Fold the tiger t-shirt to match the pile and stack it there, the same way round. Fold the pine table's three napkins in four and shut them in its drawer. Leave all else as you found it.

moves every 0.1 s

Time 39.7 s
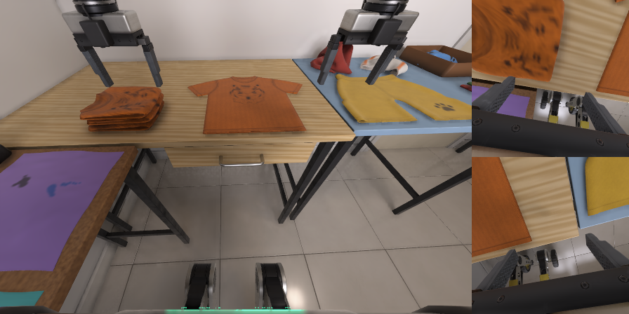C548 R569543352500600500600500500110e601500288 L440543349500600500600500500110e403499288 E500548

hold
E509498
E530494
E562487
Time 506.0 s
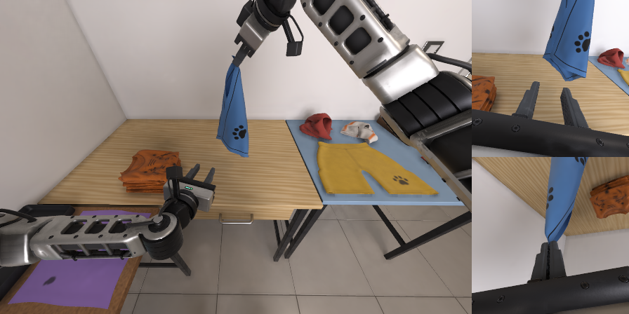C541 R502523376456571555454535419002e572526307 L480584335518519597597512480033e398570277 E500542

L518496511510494491500
L518496511511494491500
L517497510510495492500
L511498505506497495500
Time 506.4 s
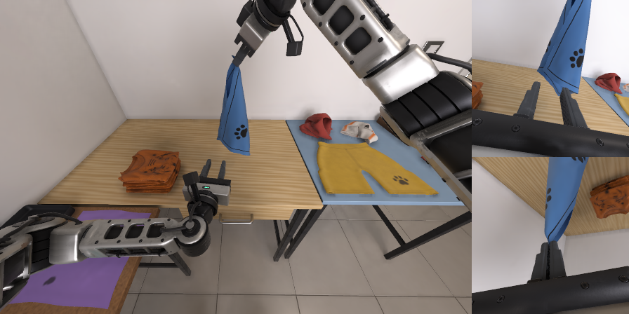C541 R502523376456571555454535419002e572526307 L488583340511502599599501489033e410579280 E500542

hold
L500500500
hold
hold
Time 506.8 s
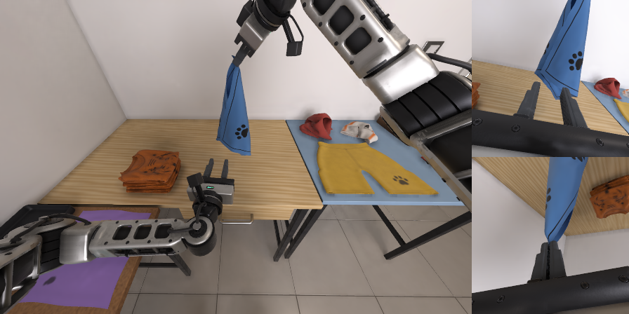C541 R502523376456571555454535419002e572526307 L489583340510500600600500490033e412580280 E500542

hold
hold
hold
hold
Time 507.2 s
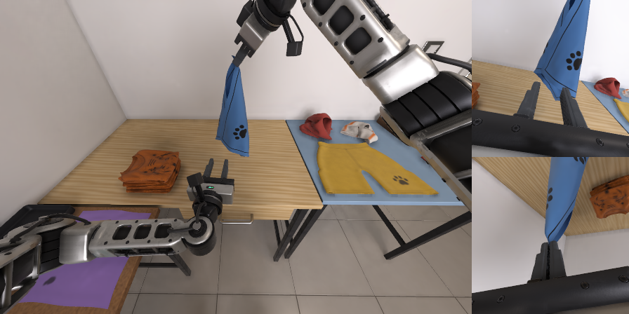C541 R502523376456571555454535419002e572526307 L489583340510500600600500490033e412579280 E500542

hold
hold
hold
hold
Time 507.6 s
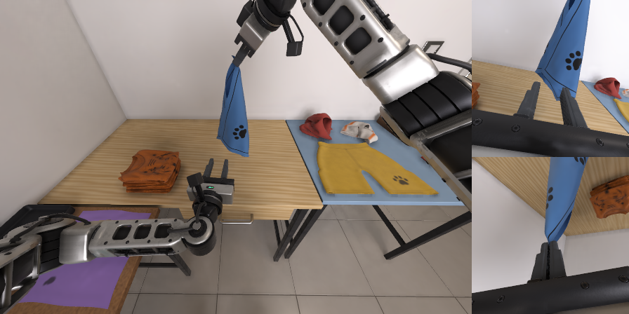C541 R502523376456571555454535419002e572526307 L489583340510500600600500490033e412579280 E500542

hold
hold
hold
hold
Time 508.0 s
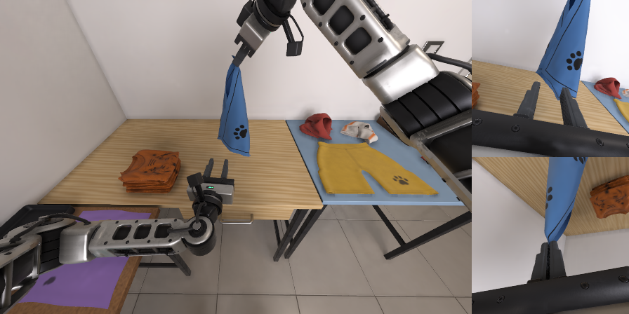C541 R502523376456571555454535419002e572526307 L489583340510500600600500490033e412579280 E500542

hold
hold
hold
hold
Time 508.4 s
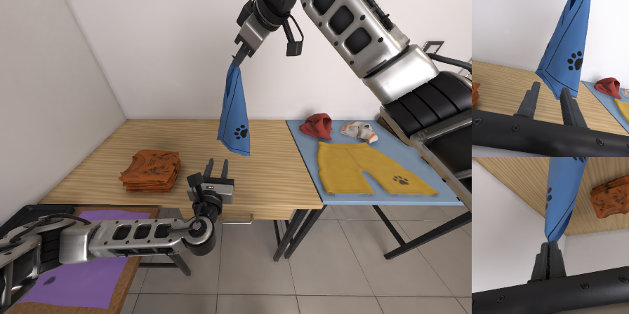C541 R502523376456571555454535419002e572526307 L489583340510500600600500490033e412579280 E500542

hold
hold
hold
hold
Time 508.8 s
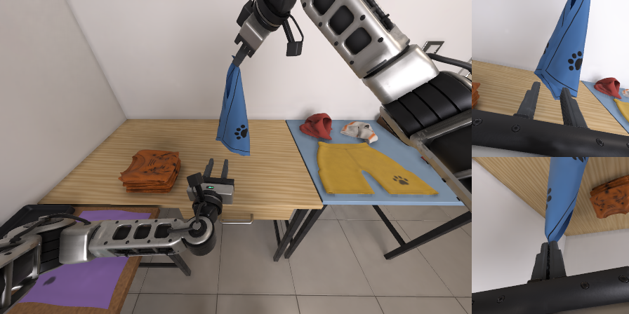C541 R502523376456571555454535419002e572526307 L489583340510500600600500490033e412579280 E500542

hold
hold
R500500499500499500500 L495500495500503500500
R500500498500498500500 L490500490500505500500
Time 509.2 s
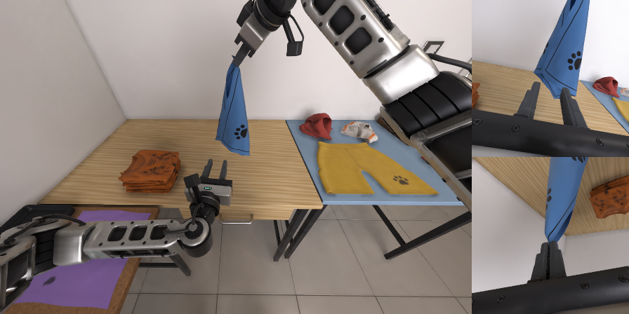C541 R502523375455571555455535418002e572526307 L487583339512500599599500488033e410579279 E500542

R500499497500496500500 L488500488500506500500e477489492
R500499497500494500500 L489499489500507500500
R501500497500493500500 L490499489500507500500
R501500497500493500500 L490500489500506500500
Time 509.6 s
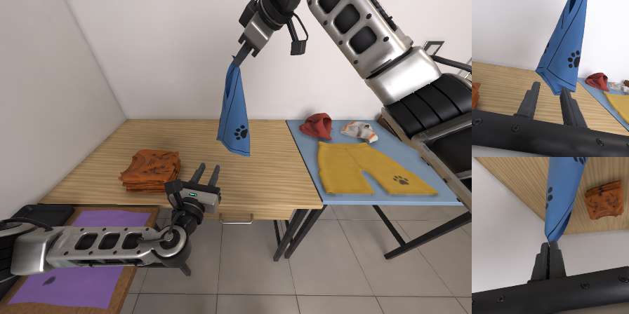C541 R502523374451571551462535414002e573526307 L483582334522500597597500478033e400574275 E500542

R501500496500493500500 L491500490500506500500
R501500496500493500500e504500499 L492500491500507500500
R501500496500493500500e504500499 L492499491500507500500
R501499496500493500500e504498499 L492499492500506500500
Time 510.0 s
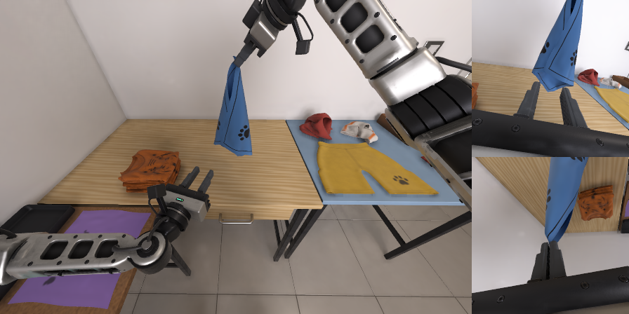C541 R502523372446571545472535411002e574527307 L479582330532500595595500468033e392569270 E500542

R500499496500493500500e501499500 L494500492501506500500
R501500496500493500500 L495500492500506500500
R501500495500493500500 L495500493500507500500
R501499495500493500500 L495499494500507500500
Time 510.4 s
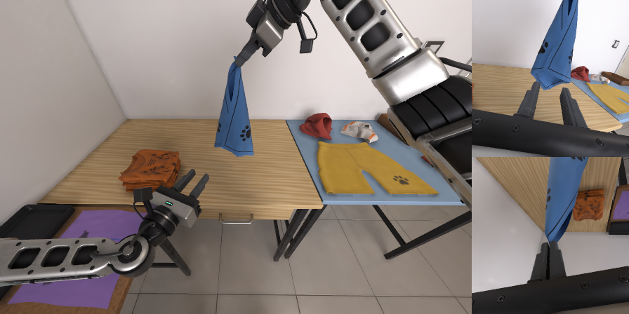C541 R503523370441571539481535408002e575527307 L477582326541500591591500459033e386564265 E500542

R501499495500493500500 L496500495500506500500
R501500495500493500500 L497500495500506500500
R502501496499493500500 L498500496500507500500
R501500495499493500500 L499500497500507500500
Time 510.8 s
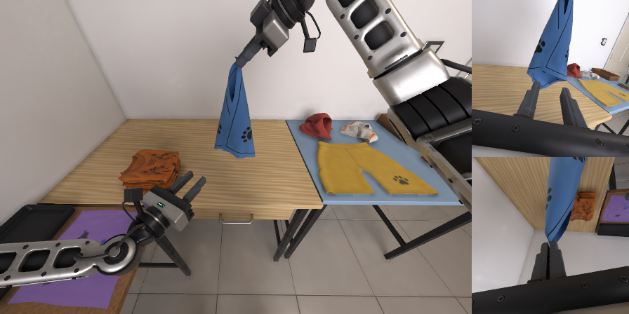C541 R503523368437571532491535407002e575527307 L475582324550500587587500450033e382559261 E500542

R501500495500493500500 L499500498500506500500
R501500495500493500500 L500500498500506500500
R502500495500493500500 L502500499500506500500
R501500495500493500500 L503500499500506500500
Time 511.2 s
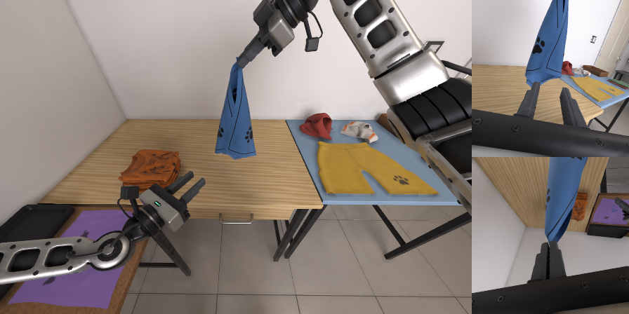C541 R504523366434571526501535406002e575528307 L476582324558500582582500442033e380556259 E500542

R501500495500493500500 L504500500500506500500
R501499494500493500500 L505500501500506500500
R502499495500493500500 L506500502500506500500
R502500495500493500500 L507501502500506500500e501496506
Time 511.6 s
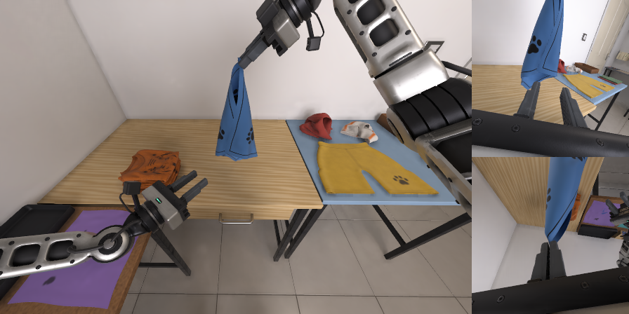C541 R505522364432571519511535407002e575528307 L478582324565500576576500435033e380555259 E500542

R501500495500493500500 L508501502500506500500e502497507
R501500495500493500500 L508501503500506500500
R502499494500493500500 L508501503500506500500
R502499494500493500500 L509500503500506500500
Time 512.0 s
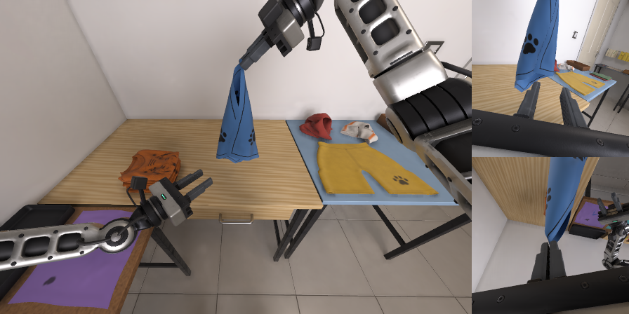C541 R505522361430571512520535409002e575528307 L482583325571500570570500429033e381555262 E500542

R502500495500493500500 L510500502500506500500
R501500495500493500500 L509500503500506500497
R501500495500493500500 L508500503500506500500
R501500495500493500500 L508500502500506500500
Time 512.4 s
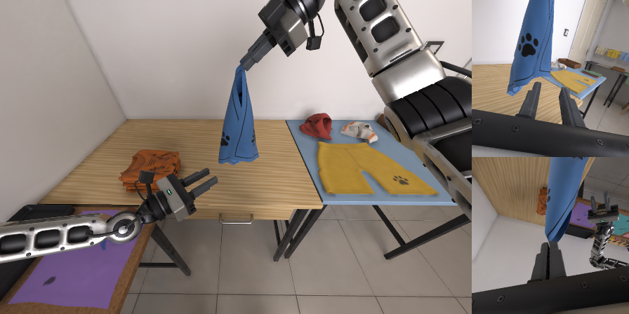C541 R506522359429571504530535411002e574527307 L486583327578500563563500422030e382555264 E500542

R502500495500493500500 L508501502500506500500
R502499495500493500500 L507501502500506500500
R502499495500493500500 L506500502500505500500
R502500495500492500500 L505500501500505500500
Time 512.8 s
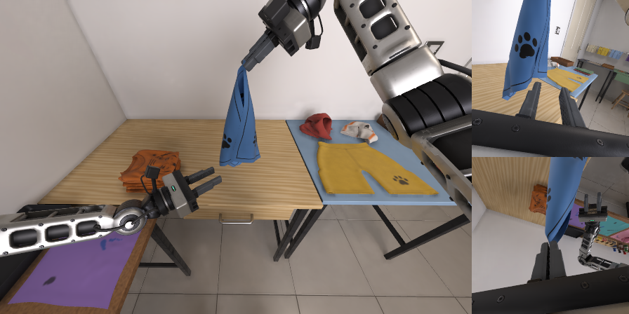C541 R507522357429570497539535415002e573527307 L489583327583500556556500417030e383555267 E500542

R501500495500493500500 L504500500500506500500
R501499495500493500500 L503501499500506500500
R501499495500493499500
R502500496500493499500
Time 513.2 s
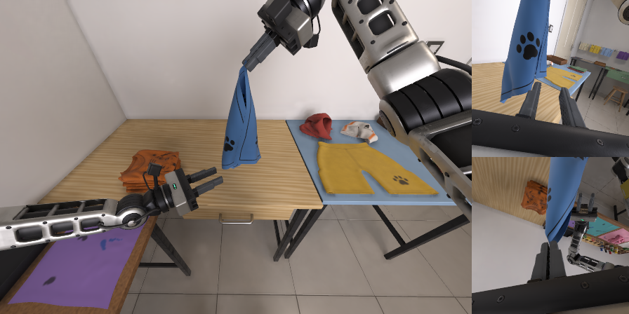C541 R507522355430571489548535420002e571525307 L490583327586500551551500414030e384554269 E500542

R502500496500493500500
R501500496500493500500
R501500496500493500500
R501500496500493500500
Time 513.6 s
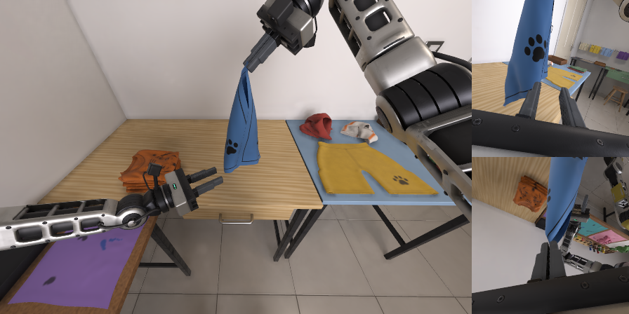C541 R508522353432571482556535425002e568524308 L490583327586500551551500414030e384554269 E500542

R501500496500493500500
R501500496500493500500
R501500497500495500500
R501500498500497500500
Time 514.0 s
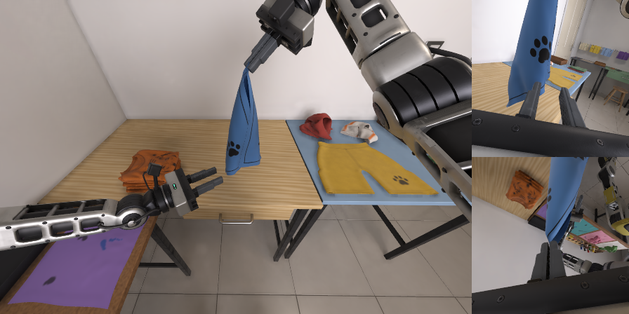C541 R508522352433571476563535430002e566522308 L490583327586500551551500414030e384554269 E500542

hold
hold
hold
hold
hold
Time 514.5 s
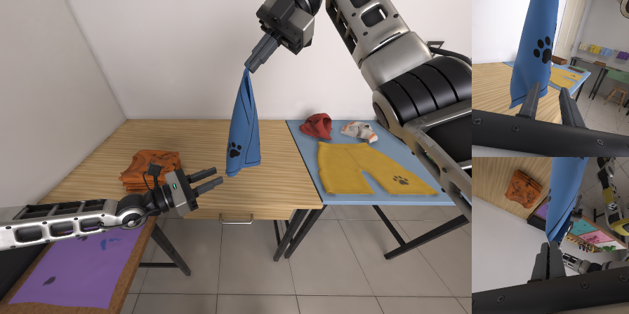C541 R508522352434571475563535431002e566522308 L490583327586500551551500414030e384554269 E500542

hold
hold
hold
hold
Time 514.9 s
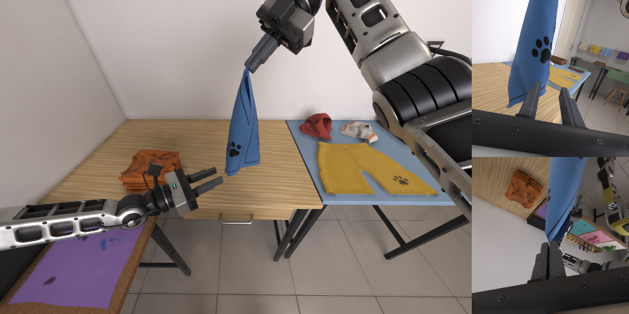C541 R508522352434571476563535431002e566522308 L490583327586500551551500414030e384554269 E500542

hold
hold
hold
hold
hold
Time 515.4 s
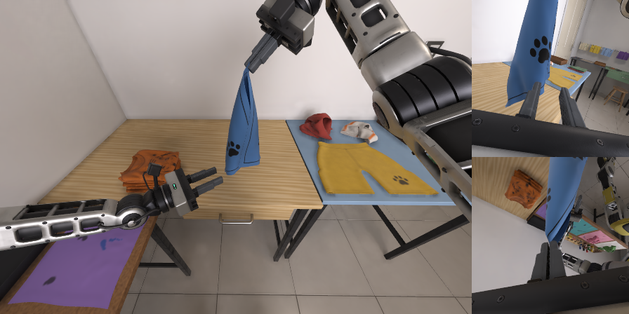C541 R508522352434571476563535431002e566522308 L490583327586500551551500414030e384554269 E500542

hold
hold
hold
hold
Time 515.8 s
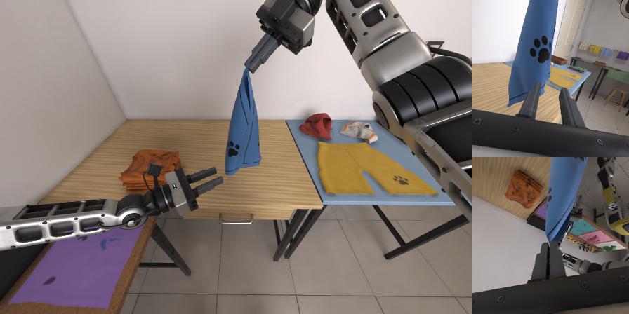C541 R509522352434571476563535431002e566522308 L490583327586500551551500414030e384554269 E500542

hold
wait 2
L506500499
L513500497
L515499496
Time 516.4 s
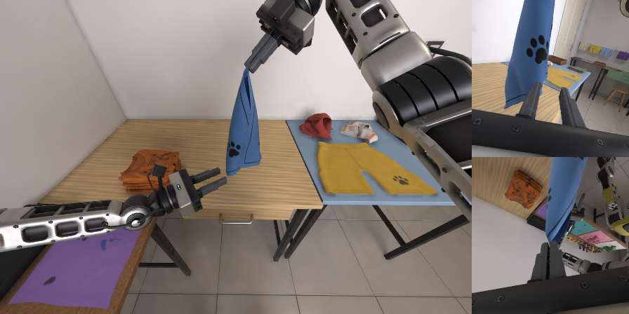C541 R509522352434571476563535431002e566522308 L493583326586500551551500414030e385556270 E500542

L514500497
L513500499
L512500501
L512500502
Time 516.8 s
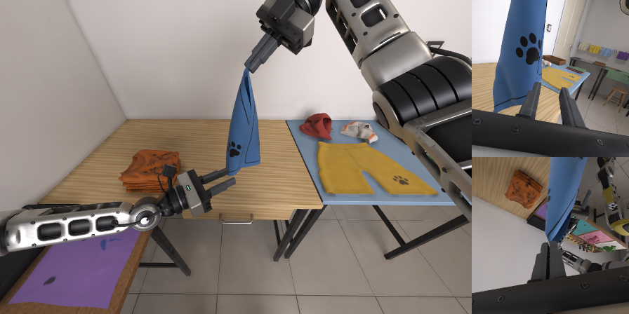C541 R508522352434571476563535431002e566522308 L499583326586500551551500414030e388560272 E500542

L512501503
L512501505
L511500506
L508500506
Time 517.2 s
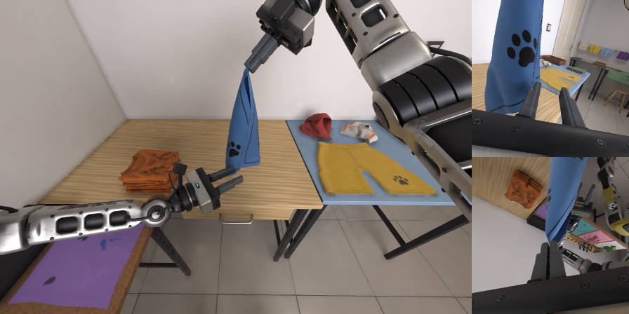C541 R508522352434571476563535431002e566522308 L504583328586500551551500414030e392562275 E500542

L505500507
L502500507
L500500506
L499500505
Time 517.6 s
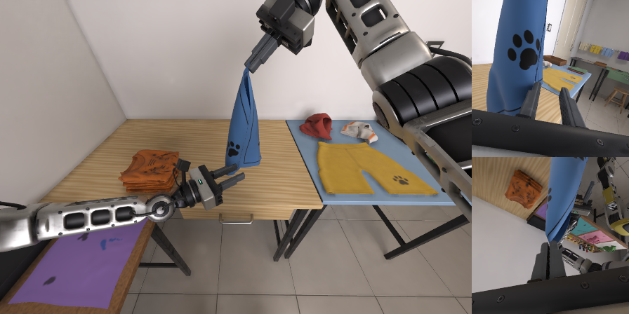C541 R508522352434571476563535431002e566522308 L505583331586500551551500414030e393563277 E500542

L499500505
L498500505
L497500506
L496500506
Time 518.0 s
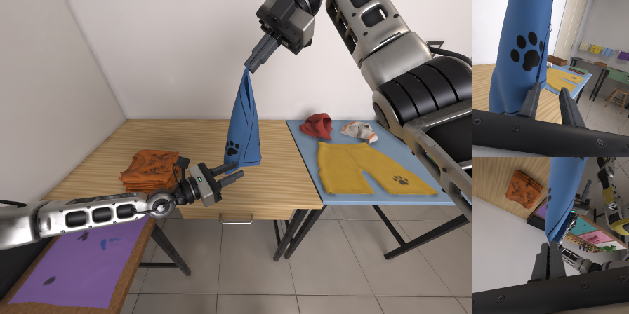C541 R508522352434571476563535431002e566522308 L504583334586500551551500414030e393563277 E500542

L496500506
L495501506
L494501505
L496500503
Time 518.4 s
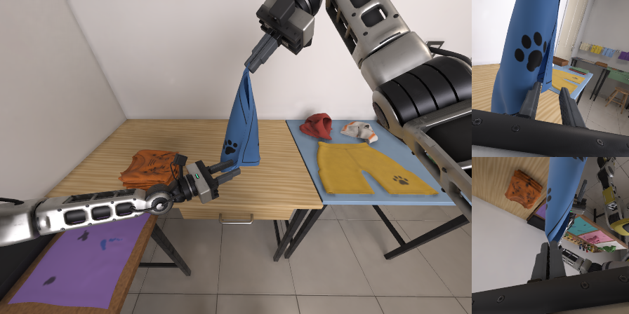C541 R508522352434571476563535431002e566522308 L502583336586500551551500414030e393561277 E500542

hold
hold
hold
hold
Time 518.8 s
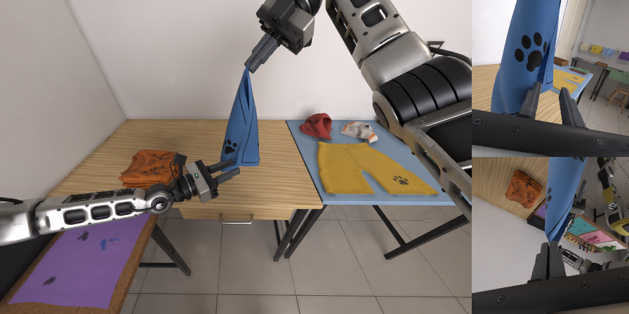C541 R508522352434571476563535431002e566522308 L502583336586500551551500414030e393561277 E500542

hold
hold
hold
hold
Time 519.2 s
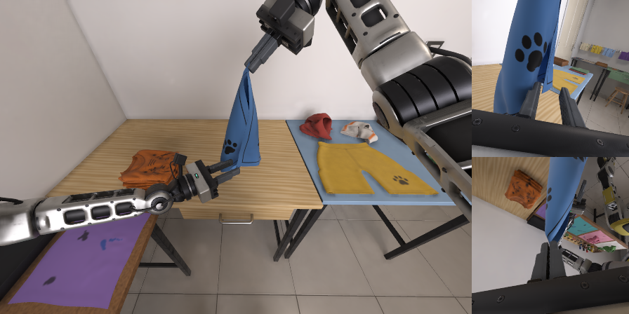C541 R508522352434571476563535431002e566522308 L502583336586500551551500414030e393561277 E500542

hold
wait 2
L499500502
L499500504
L499500505
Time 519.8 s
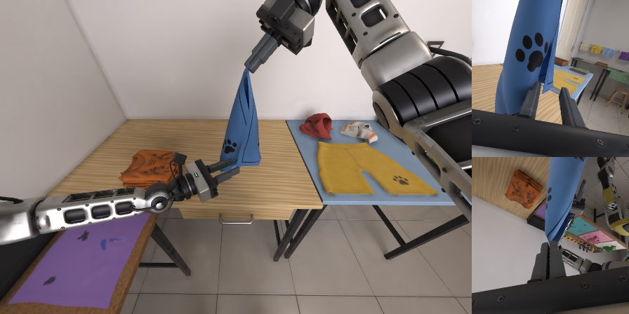C541 R508522352434571476563535431002e566522308 L501583337586500551551500414030e393561278 E500542

L499501504
L498501504
L499500504
L499500503
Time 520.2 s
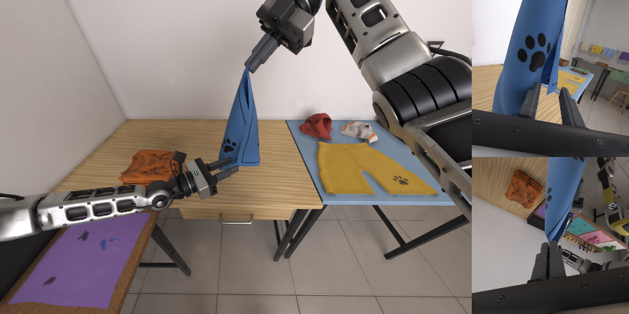C541 R508522352434571476563535431002e566522308 L501583339586500551551500414030e393560279 E500542

hold
hold
L500500500
hold
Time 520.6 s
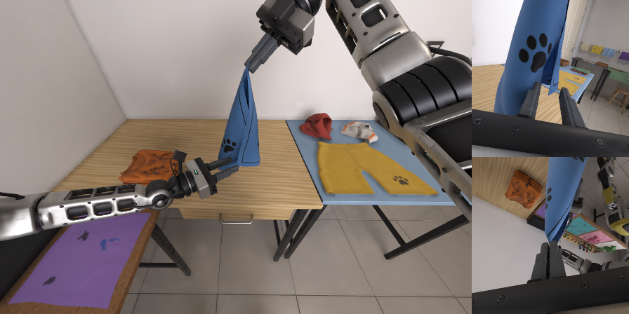C541 R508522352434571476563535431002e566522308 L501583339586500551551500414030e393560279 E500542

hold
L505500502
L510500504
L512501505
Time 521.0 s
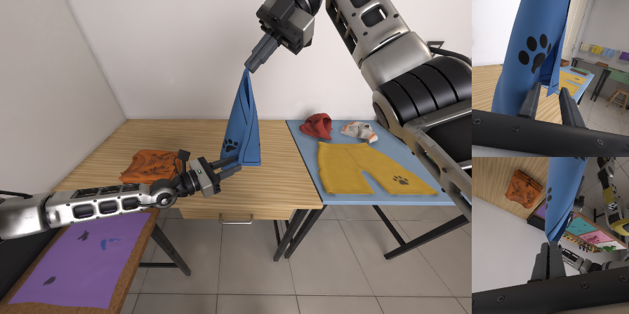C541 R508522352434571476563535431002e566522308 L503584340586500551551500414030e395561280 E500542

L511501505500500500497
L509500505
L507500504
L505500502
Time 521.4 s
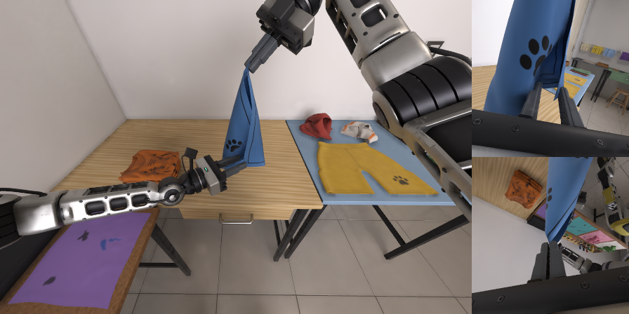C541 R508522352434571476563535431002e566522308 L507584342586500551551500414027e398563282 E500542

L503500501
hold
hold
L500500500500500500495
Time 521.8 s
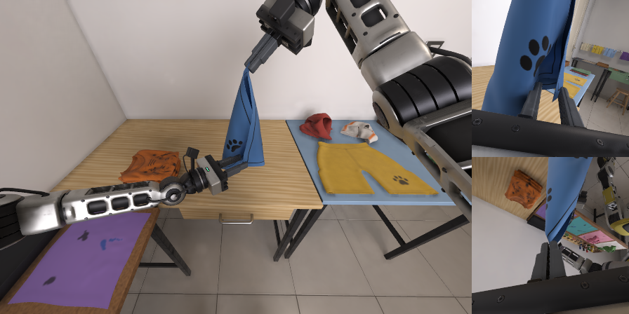C541 R508522352434571476563535431002e566522308 L508584342586500551551500414027e399563282 E500542

hold
L500500500500500500494
hold
hold
hold
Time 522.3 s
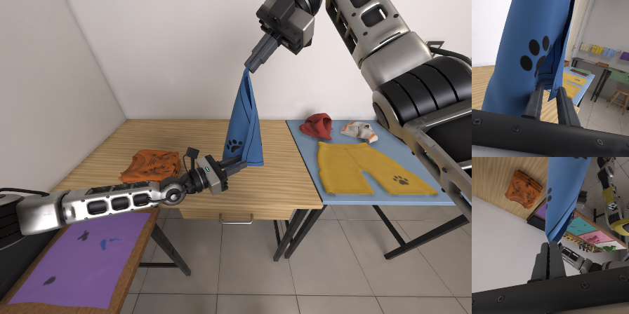C541 R508522352434571476563535431002e566522308 L508584342586500551551500414021e399563282 E500542

L500500500500500500496
hold
L500500500500500500495
hold
